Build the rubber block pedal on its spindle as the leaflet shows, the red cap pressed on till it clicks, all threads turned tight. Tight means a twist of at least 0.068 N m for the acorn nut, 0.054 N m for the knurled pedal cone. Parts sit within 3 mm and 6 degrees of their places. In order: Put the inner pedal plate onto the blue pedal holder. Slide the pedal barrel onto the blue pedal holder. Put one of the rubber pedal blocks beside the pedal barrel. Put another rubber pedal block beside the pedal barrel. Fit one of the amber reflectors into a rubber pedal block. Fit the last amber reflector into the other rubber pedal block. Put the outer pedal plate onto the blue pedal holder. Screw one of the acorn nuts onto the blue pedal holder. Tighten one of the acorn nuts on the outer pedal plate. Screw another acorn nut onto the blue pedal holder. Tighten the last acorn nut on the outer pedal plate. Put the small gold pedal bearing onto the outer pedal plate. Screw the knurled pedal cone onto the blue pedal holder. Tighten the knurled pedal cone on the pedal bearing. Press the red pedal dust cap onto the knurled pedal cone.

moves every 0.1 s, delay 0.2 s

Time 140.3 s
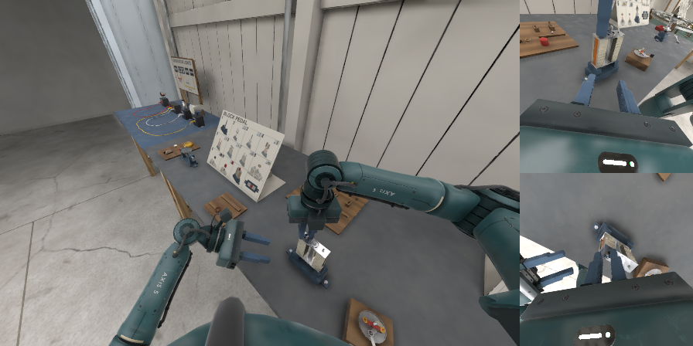C537 R533608313501600499600500510015e604566297 L506619308594535496496500400040e435620241

R500500500500443500500
R500500500500443500500
R500500500500443500500
R500500500499443500500
R500500500499445500500
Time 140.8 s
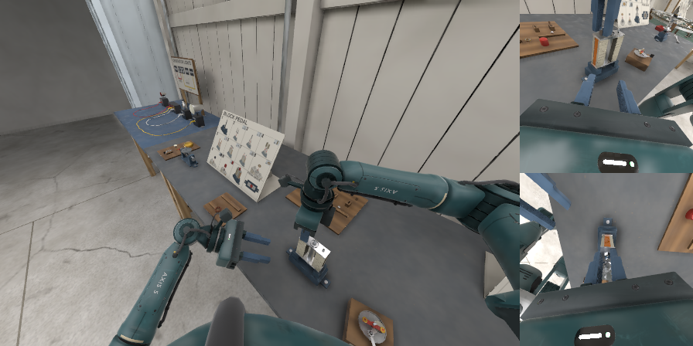C537 R533608313500600499551500586015e605563297 L506619308594535496496500400040e435620241

R500500500500459501500
R500500500500473501500
R500500500500480500500
R500500500500481500500
R500500500500481500500
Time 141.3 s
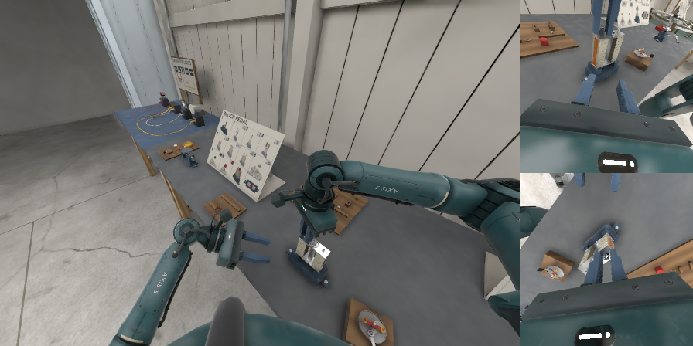C537 R533608313500600499468501595015e605562297 L506619308594535496496500400040e435620241

R500500500500479500500
R500500500500466500500
R500500500500452500500
R500500500500445500500
R500500500500444500500
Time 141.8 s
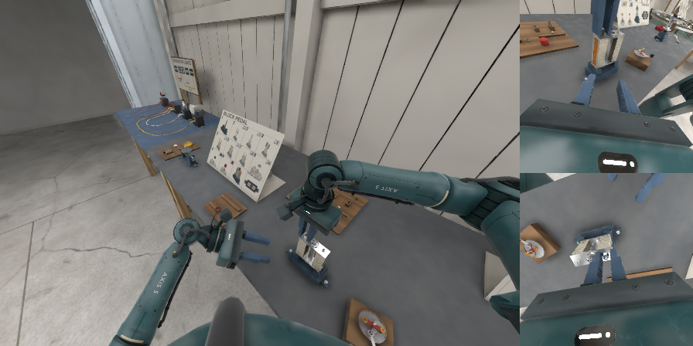C537 R533608313500600499434501575015e605561297 L506619308594535496496500400040e435620241

R500500500499444500500e501494501
R500500500499444500500
R500500500500447500500
R500500500500454501500
R500500500500472500500
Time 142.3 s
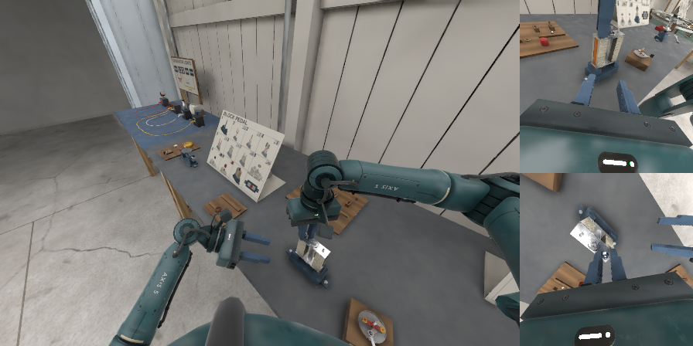C537 R533608313500600499403500474015e605559298 L506619308594535496496500400040e435620241

hold
hold
hold
R500500500500500500485
hold
R500500500
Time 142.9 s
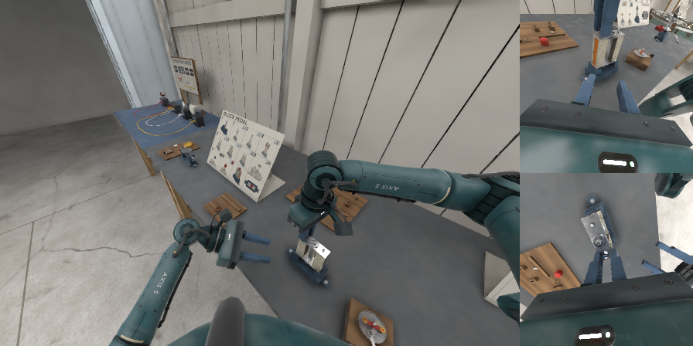C537 R533608313501600499418500443015e605558298 L506619308594535496496500400040e435620241

hold
R500500500500507500500
R500500500500520500500
R500500500500535500500
R500500500500547500500
